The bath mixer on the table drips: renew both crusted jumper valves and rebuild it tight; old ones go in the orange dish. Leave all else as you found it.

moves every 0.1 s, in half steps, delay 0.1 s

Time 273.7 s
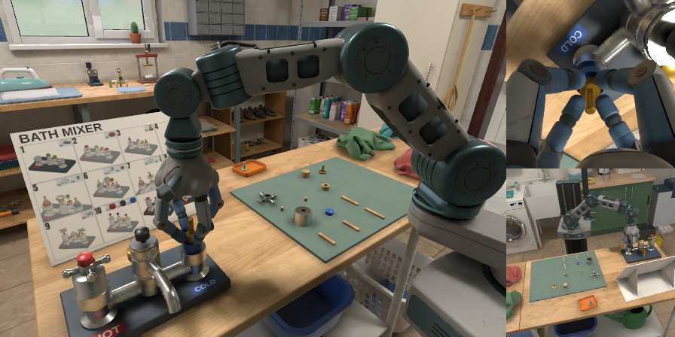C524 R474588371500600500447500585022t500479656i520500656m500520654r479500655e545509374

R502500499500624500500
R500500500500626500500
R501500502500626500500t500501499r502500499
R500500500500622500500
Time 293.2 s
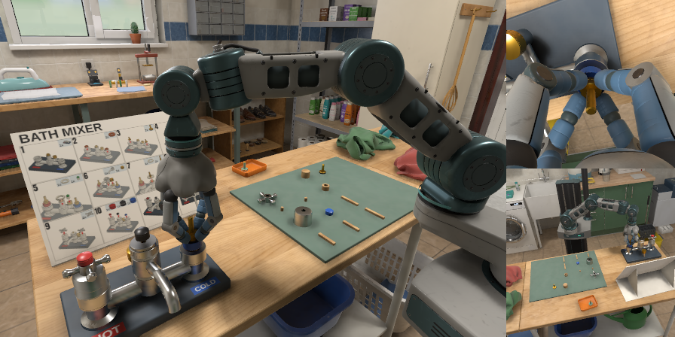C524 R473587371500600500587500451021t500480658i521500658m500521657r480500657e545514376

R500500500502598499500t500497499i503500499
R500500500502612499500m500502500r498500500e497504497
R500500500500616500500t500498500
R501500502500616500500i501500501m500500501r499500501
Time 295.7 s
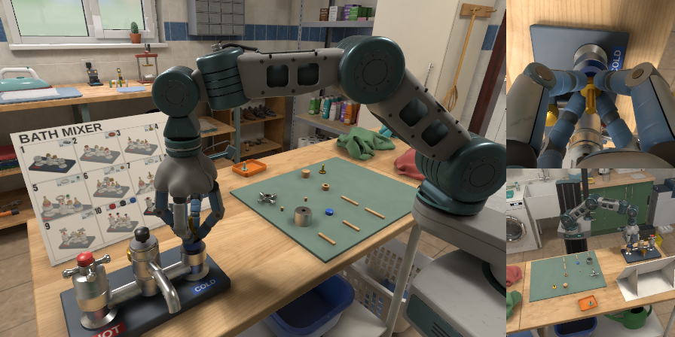C524 R474587371501600500511500401017t500482657i518500657m500518657r482500657e545513375

R500498500500408500500
R500498500500420500500
R500496500498452501500
R500494500498482501500
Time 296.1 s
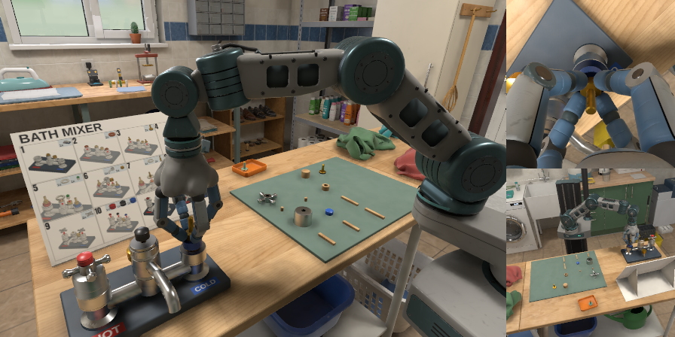C524 R474587371501600500561500421017t500482657i518500657m500518657r482500657e545513376

R500492500
R500490500
hold
hold
R500494500
R500498500
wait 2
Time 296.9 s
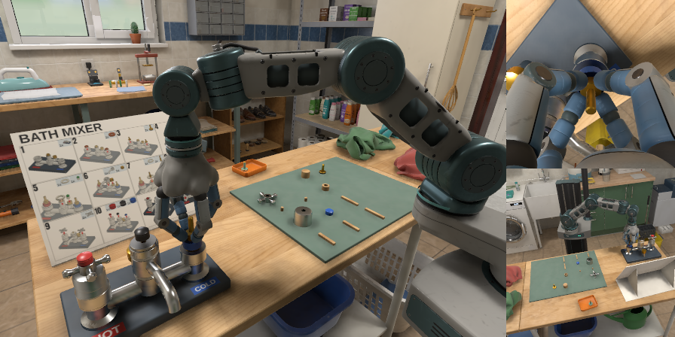C524 R474587371500600500562500421017t500482657i518500657m500518657r482500657e545513376

R500498500500502500500t500517491i474500484m500474484r525500485
R500498500500506500500t500506498i491500496m500491496r509500496
R500498500500518500500t500499500i501500500m500501500r499500500
R500498500500536500500t500497500i503500500m500503500r497500500e501504502
R500500500500568500500t500495499i504500499m500505499r495500499
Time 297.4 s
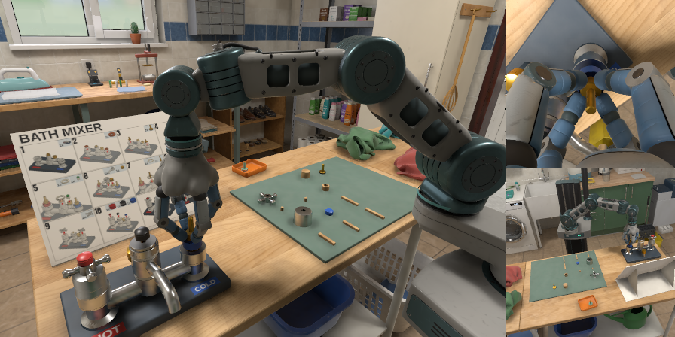C524 R474587371500600500557500418019t500481658i520500658m500519657r481500657e545513376

R502500499500598500500i503500499m500503499
R502500499500612500500r497500500
R500500500499614498500i502500500m500501500
R501502502499616498500t500499501m500501501r499500501
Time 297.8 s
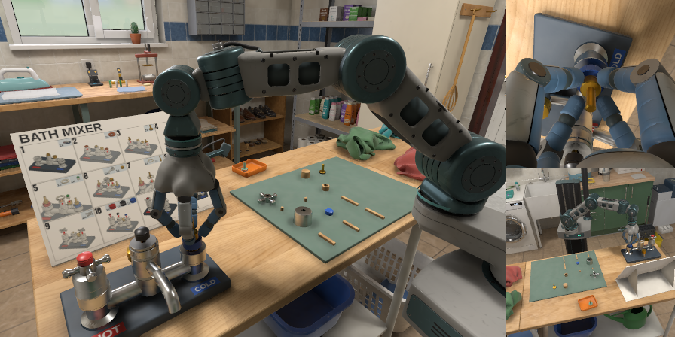C524 R473587371500600500489500401028t500476657i524500657m500523657r477500657e545512375

R501502502499616498500
R502500499500616500500m500501501e500500500
R500498500500612500500m500501500r499500500
R501500502500600500500
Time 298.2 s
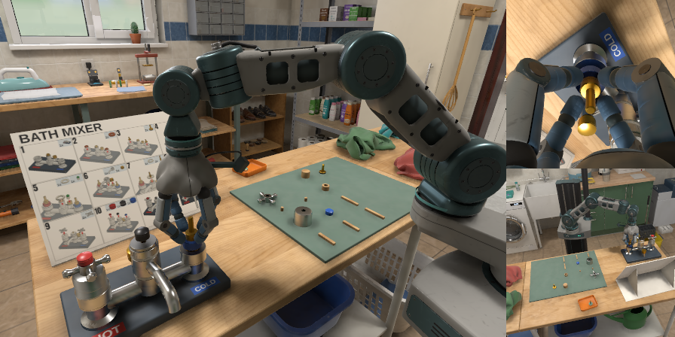C524 R474587371500600500419500441030t500475658i525500657m500525658r476500657e545512375

R501500502500582500500
R502500499500548500500
R500500500500518500500
hold
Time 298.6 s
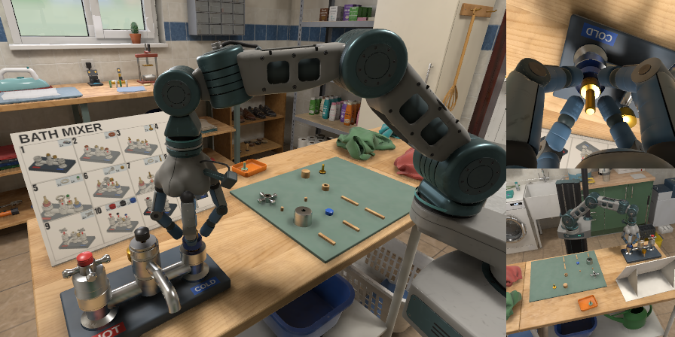C524 R474587371500600500401500484031t500475658i525500657m500525657r475500657e545511375

hold
hold
R500498500500498500500t500505500i496500500m500495500r505500500
R500498500500496500500
R500500500500494500500t500505500
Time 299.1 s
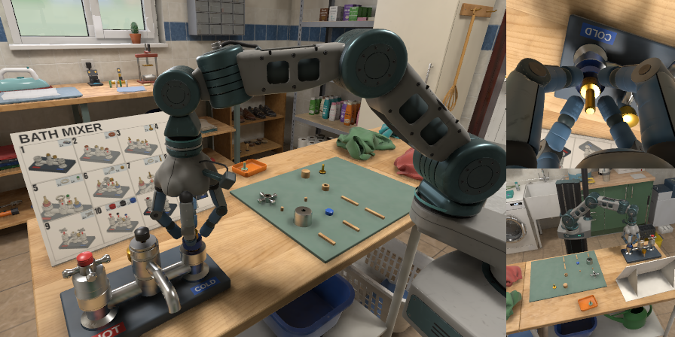C524 R474587371500600500401500485027t500477658i523500657m500523657r477500657e545511375

R500500500500490500500t500505500i496500500m500495500r505500500
R500500500500478500500t500500499i496500501m500495500r505500500
R500500500500462500500t500500499m500499500r501500500
R500500500500436500500t500507497i494500497m500493496r507500496
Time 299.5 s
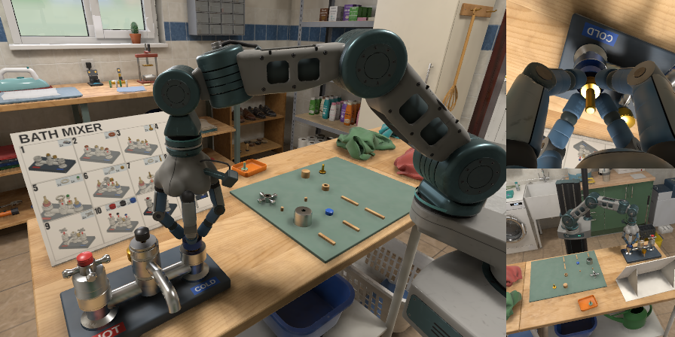C524 R474587371500600500403500477021t500480658i520500658m500520658r480500658e545511375

R500500500500414500500t500516493i481500489m500480489r520500489
R500500500500402500500t500524488i469500479m500469480r532500480
R500500500500398500500t500524486i467500477m500466477r534500477
R500498500500396500500r533500478
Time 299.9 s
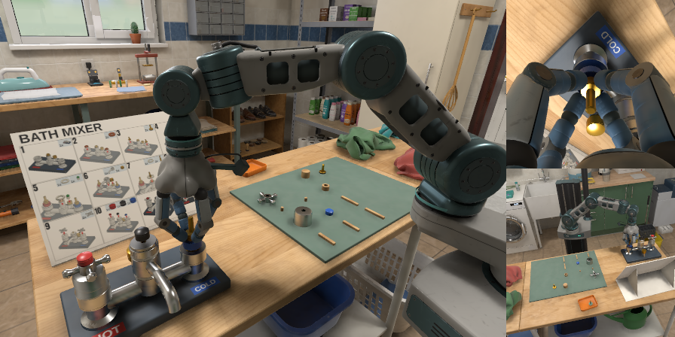C524 R474587371500600500436500423017t500482657i518500657m500518657r482500657e545512375

R500498500500398500500e500510503
R500498500500408500500m500467478
R500498500500422500500
R500496500500452500500
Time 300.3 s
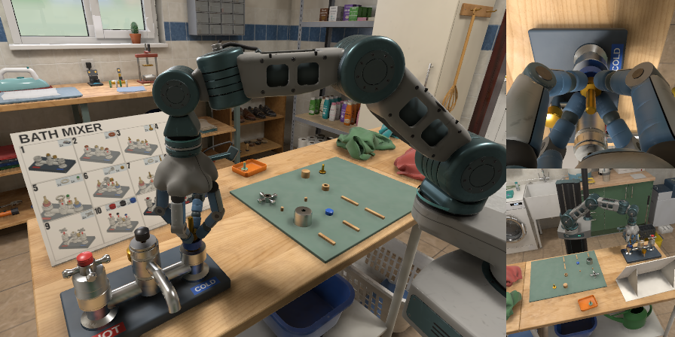C524 R474587371500600500500500400017t500482657i518500657m500518657r482500657e545513376

R500494500
R500492500
hold
R500490500
hold
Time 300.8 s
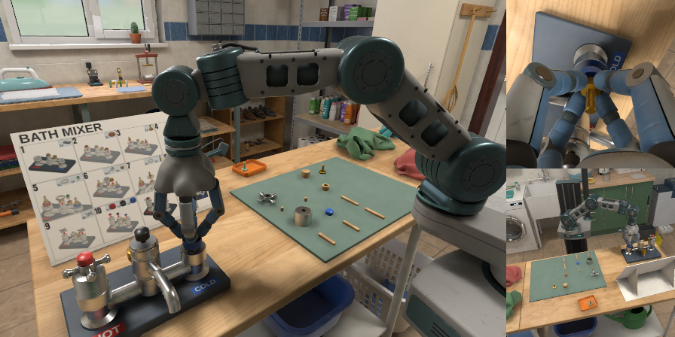C524 R474587371501600500514500401017t500482657i518500657m500518657r482500657e545513376

hold
R500494500
R500498500
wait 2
R500498500500502500500t500517491i475500484m500474484r525500485
R500498500500506500500t500506498i491500496m500491496r509500496
R500498500500518500500t500499500i501500500m500501500r499500500
R500498500500536500500t500497500i503500500m500503500r497500500
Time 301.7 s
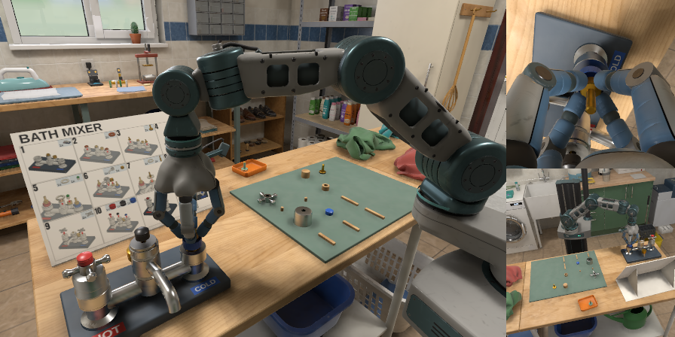C524 R474587371500600500511500401018t500481657i519500657m500519657r481500657e545513376

R500500500500568500500t500495499i504500499m500505499r495500499
R502500499500598500500i503500499m500503499
R502502499500612500500r497500500
R502502499499614498500m500501500
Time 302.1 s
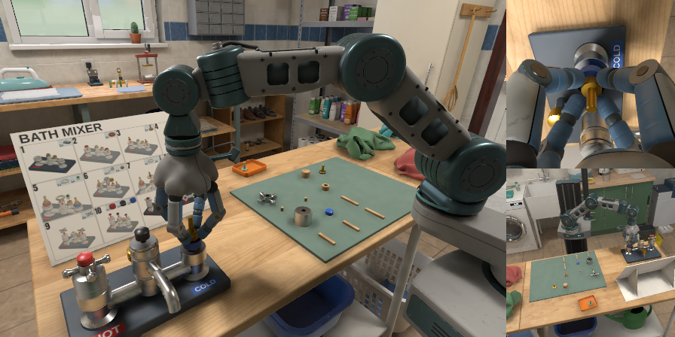C524 R473586371500600500468500405027t500477657i523500657m500523657r478500657e545512375

R501500502499616498500t500499501m500501501r499500501e497500503
R501500502500616500500i501500501
R501500502500616500500m500501501
R502500499500612500500m500501500r499500500
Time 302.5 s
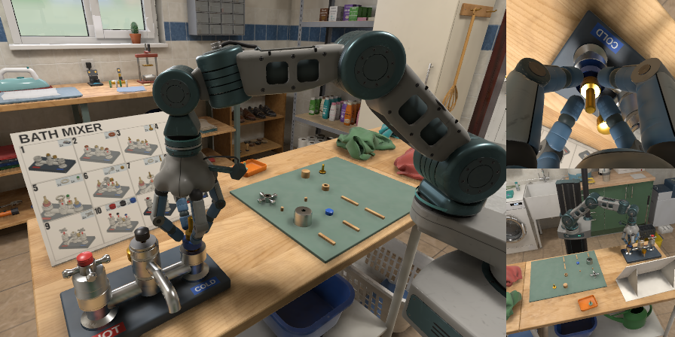C524 R474587371500600500408500460030t500475657i524500657m500524657r476500657e545511375

R500500500500600500500
R500498500500582500500
R500498500500548500500
R501500502500518500500
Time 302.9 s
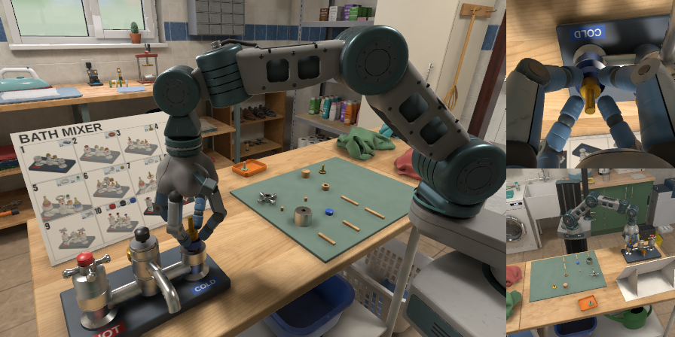C524 R474587371500600500404500530031t500475658i525500658m500525657r475500657e545509374

hold
hold
hold
R500500500500498500500t500505500i494500500m500495500r505500500
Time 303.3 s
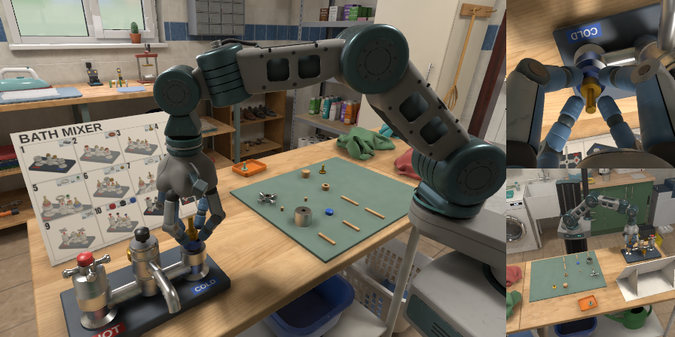C524 R474587371500600500407500537031t500475658i525500658m500525657r475500657e545509374

R500500500500496500500
R500500500500494500500t500505500i494500500
R500500500500488500500t500505500i494500500m500495500r505500500
R500500500500478500500t500501500i499500500m500495500r505500500
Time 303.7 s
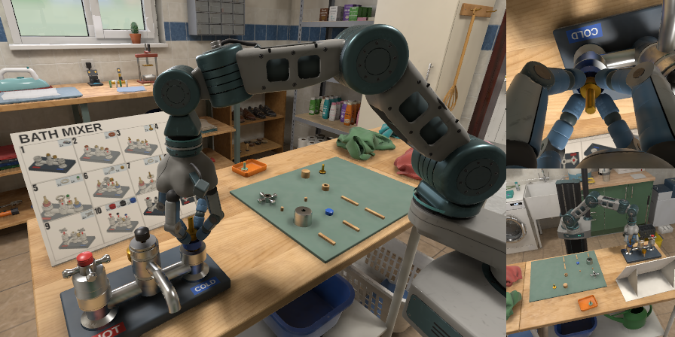C524 R474587371500600500406500534022t500480658i520500658m500521657r479500658e545509374

R500500500500464500500t500502499i497500498m500499499r502500499
R500500500500438500500t500510494i484500491m500486492r514500492
R500500500500412500500t500519489i471500483m500474484r526500484e500512506
R500498500500400500500t500524486i465500477m500466478r534500477
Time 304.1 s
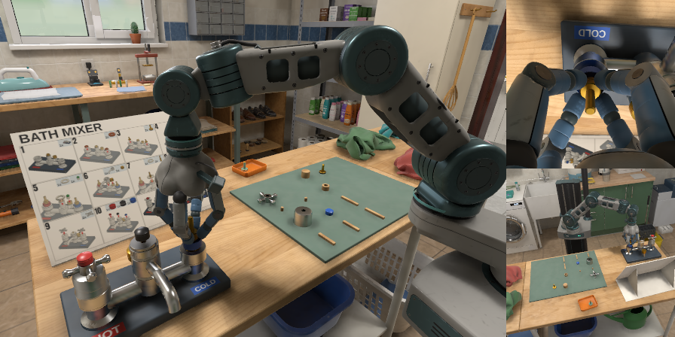C524 R474587371500600500400500491018t500482657i518500657m500519657r481500657e545510375

R500496500500398500500m500468478
R500496500500398500500t500522487
R500496500500400500500
R500496500500408500500m500468479
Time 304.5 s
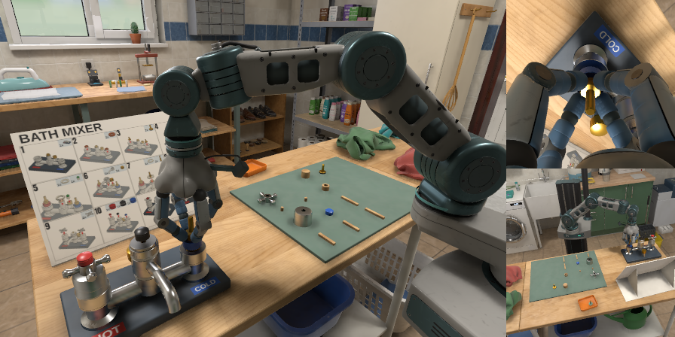C524 R474587371500600500431500427017t500482657i518500657m500518656r482500657e545512375

R500496500500422500500
R500494500500452500500
hold
R500492500
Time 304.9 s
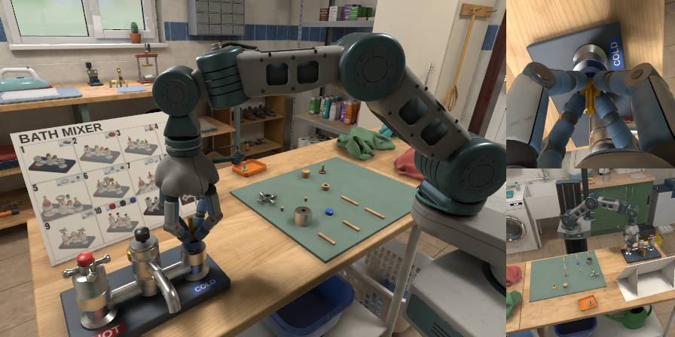C524 R474587371501600500463500407017t500482657i518500657m500518657r482500657e545512375

R500490500
hold
hold
R500494500
R500496500
R500498500
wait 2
Rt500511495i482500491m500483491r518500491
R500496500500504500500t500499500i501500500m500499500r501500500
R500498500500518500500t500498500i502500500m500502500r498500500
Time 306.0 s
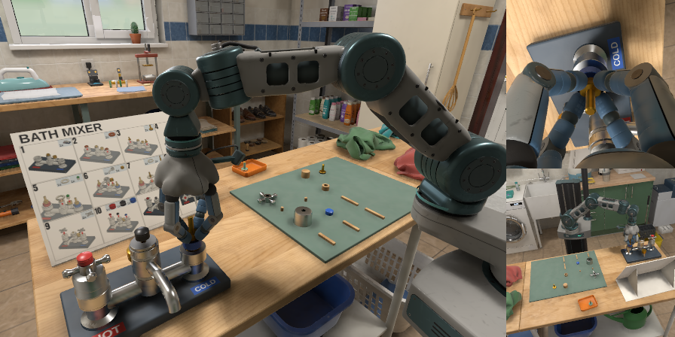C524 R474587371500600500462500408018t500481657i518500658m500519657r481500657e545512375

R500498500500536500500t500496500i504500500m500504500r496500500
R500500500500568500500i503500499m500504499r496500499e501502502
R500500500500598500500
R501500502500614500500m500501500
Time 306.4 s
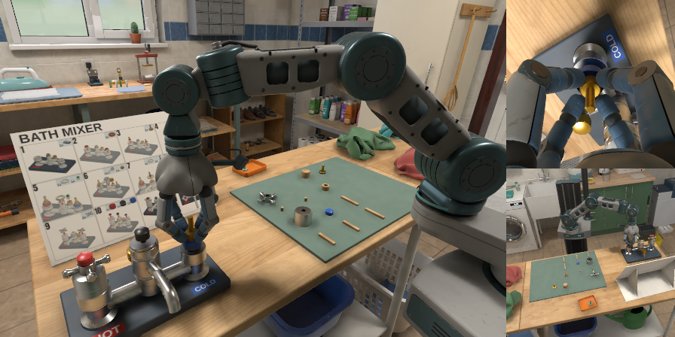C524 R473586371500600500425500434026t500477657i522500657m500523657r477500657e545512375

R502500499500616500500t500499500i502500500m500501500r499500500
R502500499500616500500t500498500
R502502499500614500500m500501501r499500501
R500500503500616500500m500501501
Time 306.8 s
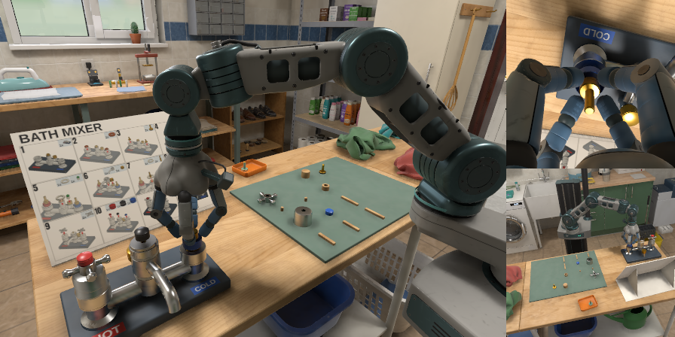C524 R474586371500600500400500500028t500476657i524500657m500523657r476500657e545510375

R500500500500614500500m500501501
R500498500500600500500i501500500m500501500
R502500499498580501500
R501500502498548501500e504500505
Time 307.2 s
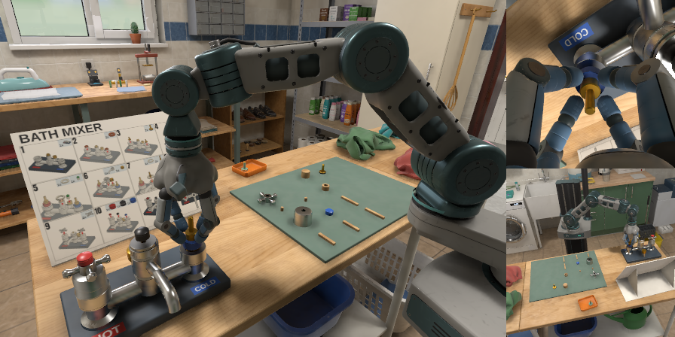C524 R473587371500600500432500573030t500475657i525500657m500525657r475500658e545508374

hold
hold
R499498498500500500500
hold
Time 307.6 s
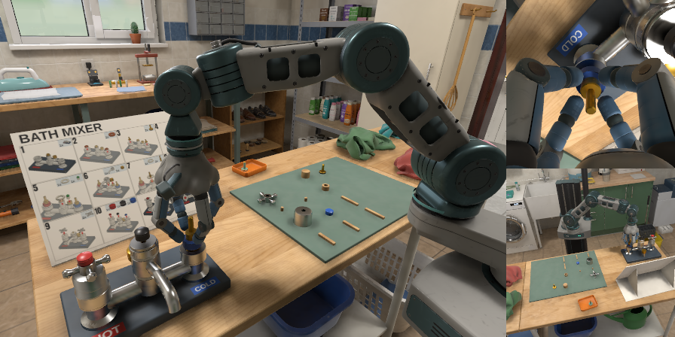C524 R474587371500600500438500579031t500475657i525500657m500525657r475500658e545509374

hold
R501500502500498500500t500504500i496500500m500495500r505500500
R500500500500496500500
R500500500500492500500t500504500i496500500r505500500
R500500500500488500500t500504500i495500500m500495500r505500500
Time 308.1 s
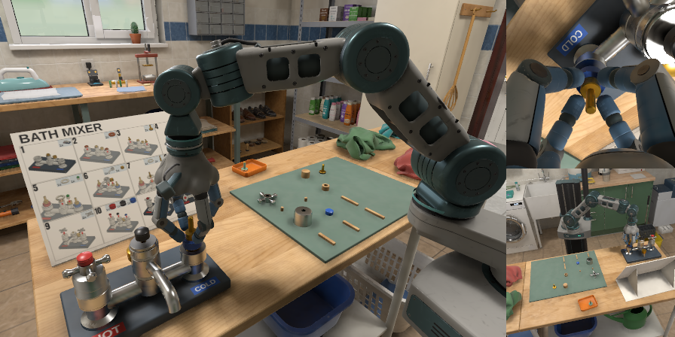C524 R474587371500600500437500578025t500478657i523500657m500522657r478500658e545509374

R500498500500478500500t500504500m500495500r501500499
R500498500500464500500t500499500i495500500m500501500r500500499
R500500500500438500500t500504498i493500497m500493496r509500496
R500500500500414500500t500513493i481500489m500479488r523500488
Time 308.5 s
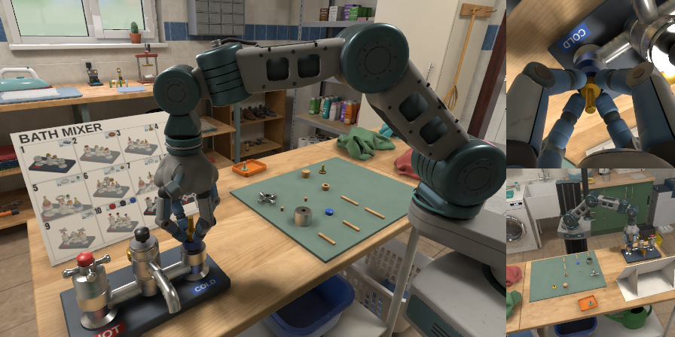C524 R473586371500600500422500563022t500479658i519500658m500520658r479500658e545509374

R501500502500400500500t500522488i471500480m500468480r534500479
R500500500500398500500t500523487i468500478m500467478r536500477
R500498500500398500500r535500477
R500498500500400500500
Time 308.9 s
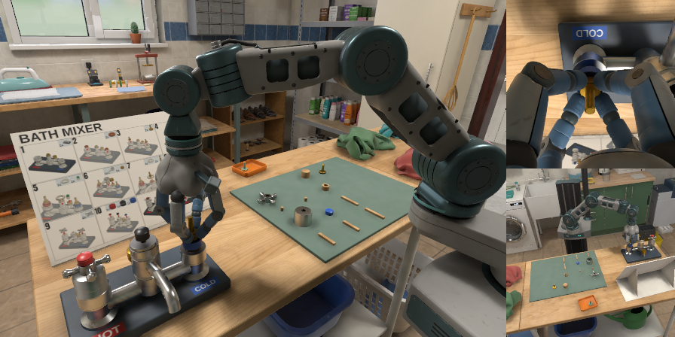C524 R474587371500600500400500507017t500481657i518500657m500518657r481500657e545510375

R500498500500408500500e501512504
R500498500500420500500
R500496500500452500500
R500494500500482500500
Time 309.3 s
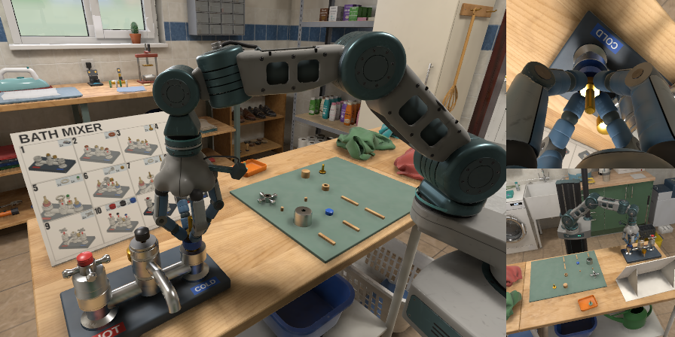C524 R474587371500600500417500445017t500482657i518500657m500518657r481500657e545512375

hold
R500492500
hold
hold
R500496500
R500500500
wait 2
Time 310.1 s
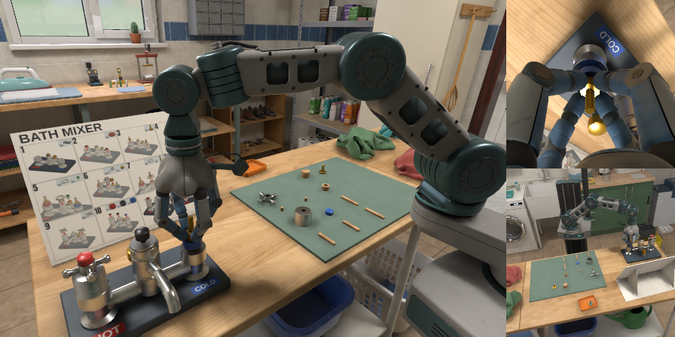C524 R474587371500600500421500438017t500482657i518500657m500518657r481500657e545512375

R500498500500502500500t500517491i476500485m499475485r527500484
R500498500500506500500t500506497i491500496m500491496r510500496
R500500500500518500500t500499500i501500500m500501500r499500500
R500500500500536500500t500497500i503500500m500503500r497500500
R500500500500568500500t500496500i504500500m500504500r496500500
